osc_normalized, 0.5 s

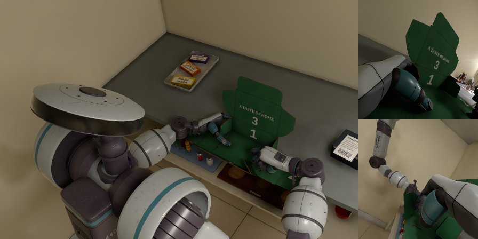R 554 -40 909, -5 70 -71, -7 71 71, 0, tips 30 55 100, 26 59 153, 8 54 93. L 654 133 880, 13 -92 -36, -97 -4 -25, 96, tips 35 0 152, 29 -117 155, 6 -116 154. Base. Camera -254 -645 2215, 44 55 -71, 67 -73 -15

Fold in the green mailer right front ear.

[0.159, -0.205, 0.094, 0.000, 0.000, 0.000, 1.00, 0.000, 0.000, 0.000, 0.000, 0.000, 0.000, 0.000, 0.000, 0.000, 0.000, 0.000, 0.000, 0.000, 0.000, 0.000, -0.83, 0.000, 0.000, 0.000, 0.000, 0.000, 0.000, 0.000, 0.000, 0.000, 0.000, 0.000, 0.000]
